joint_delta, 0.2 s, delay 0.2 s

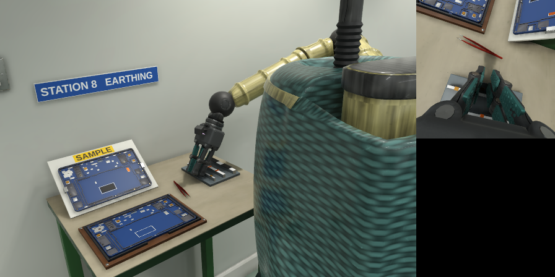R joints 108 24 67 120 111 41 -25, 530 160 838, -16 48 -86, 95 32 0, 16. Torso joints 520. Camera -479 442 1337, 89 -29 -35, -32 -95 -4

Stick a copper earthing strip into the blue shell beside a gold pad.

R499499500499499499500491
